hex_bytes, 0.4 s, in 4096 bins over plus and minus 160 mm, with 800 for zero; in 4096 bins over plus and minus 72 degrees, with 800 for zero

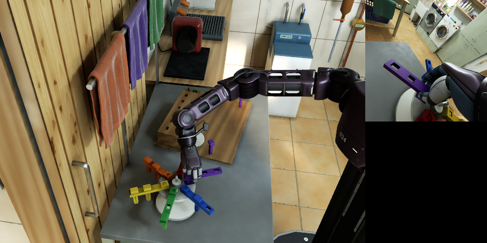R 58 952 840, 2 100 1, 26 0 -97, 16, tips 11 24 104, 19 53 105, 4 53 105, -9 36 47, -18 35 43. Base. Camera 1093, 1 65 76, 100 -2 0

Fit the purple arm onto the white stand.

8038048427FB7DF7FFFAE800800800800800800800800800800800800800800800800800800
